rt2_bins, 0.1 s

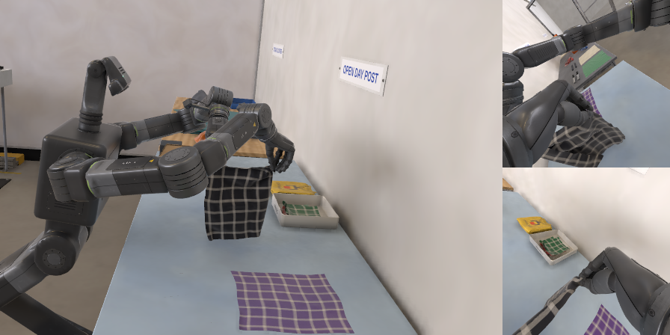R 604 -30 294, 2 29 -96, 89 42 15, 0, tips 12 42 124, 22 51 126, 4 49 125, -13 47 122, -27 49 110. L 407 -28 294, -1 -20 -98, 3 98 -20, 0, tips 15 -41 125, 21 -52 126, 4 -49 126, -13 -47 121, -28 -49 109. Base. Camera 358 -1380 674, 12 95 -28, 99 -10 10

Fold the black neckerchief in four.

0 128 128 128 128 129 125 255 128 128 128 128 128 128 128 128 128 128 128 128 128 128 128 128 128 128 128 128 127 255 128 128 128 128 128 128 128 128 128 128 128 128 128 128 128 128 128 128
